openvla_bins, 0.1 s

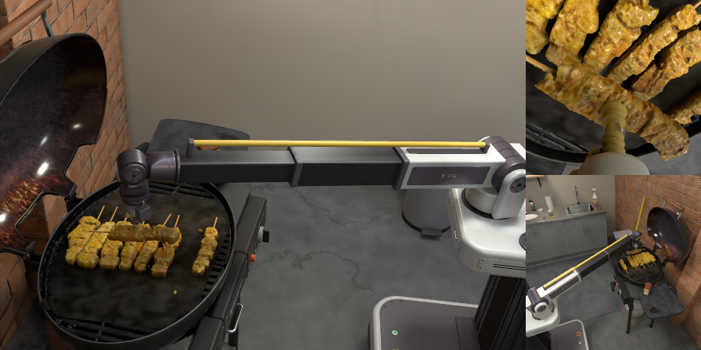R -313 135 1653, -5 80 60, 72 -39 58, 0. Camera 1238, 5 -80 -60

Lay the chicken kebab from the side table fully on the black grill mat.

125 141 115 128 128 128 0
